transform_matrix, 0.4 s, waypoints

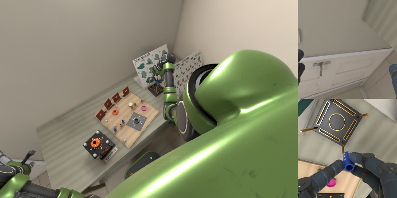R 521 -504 203, -6 -4 -100, -81 -58 8, 7, tips 0 -13 145, 12 12 146, -12 11 147. L 524 426 301, 80 37 -47, -43 -20 -88, 126, tips 0 75 145, 12 -74 147, -12 -74 147. Base. Head -40 57. Camera 87 -45 901, 42 -34 -84, -64 -77 0
right matrix: 0.579 -0.813 -0.064 0.521 -0.815 -0.577 -0.044 -0.504 -0.001 0.078 -0.997 0.203; gripper: 0.007; thumb: 0.000 -0.013 0.145; index: 0.012 0.012 0.146; middle: -0.012 0.011 0.147
left matrix: 0.415 -0.430 0.802 0.524 -0.910 -0.197 0.366 0.426 0.000 -0.881 -0.473 0.301; gripper: 0.126; thumb: 0.000 0.075 0.145; index: 0.012 -0.074 0.147; middle: -0.012 -0.074 0.147
base: 0.000 0.000 0.000
head: -0.690 1.000

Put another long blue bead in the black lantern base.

right matrix: 0.579 -0.812 -0.070 0.521 -0.815 -0.577 -0.050 -0.590 0.000 0.086 -0.996 0.198; gripper: 0.000; thumb: 0.000 -0.006 0.142; index: 0.012 0.006 0.144; middle: -0.012 0.004 0.144
left matrix: 0.416 -0.430 0.801 0.524 -0.909 -0.197 0.366 0.426 0.000 -0.881 -0.473 0.301
head: -0.687 0.997
